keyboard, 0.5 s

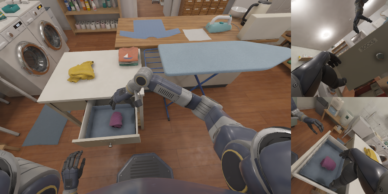R -120 526 295, -1 100 1, -100 -1 -8, 95, tips 15 -8 124, 21 102 125, 4 102 125, -13 102 122, -27 99 105. L -357 695 67, -7 45 89, 4 89 -45, 50, tips 15 -14 124, 21 -80 126, 4 -79 125, -12 -80 121, -28 -82 109. Base. Camera 770, 0 83 56, 100 0 0

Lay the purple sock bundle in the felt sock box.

R> d34 r23 s3 x1
